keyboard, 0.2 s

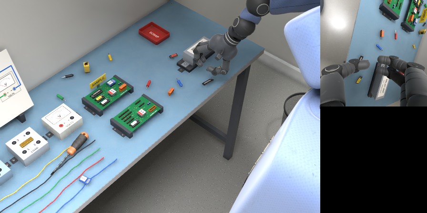R 185 1260 1375, -45 88 15, -77 -47 43, 17, tips 0 -21 159, 15 19 160, -15 19 160. Base. Camera 1373, 1 74 68, 100 -1 0

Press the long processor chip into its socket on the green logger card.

> d12 f9 w11 k5 e7 l6
